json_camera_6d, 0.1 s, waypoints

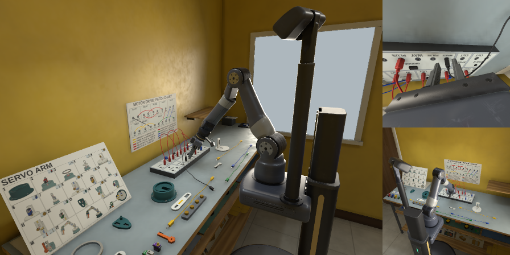R -5 169 1351, -48 83 29, -10 27 -96, 30. Base. Camera 606, -3 -96 -27
{"arm": {"position": [-0.005, 0.169, 1.351], "rotation": [0.873, 0.485, 0.043, -0.104, 0.272, -0.957], "gripper": 0.030}, "base": [0.000, 0.000, 0.000]}

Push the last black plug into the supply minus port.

{"arm": {"position": [0.013, 0.150, 1.337], "rotation": [0.917, 0.389, -0.086, -0.202, 0.269, -0.942], "gripper": 0.030}, "base": [0.000, 0.000, 0.000]}
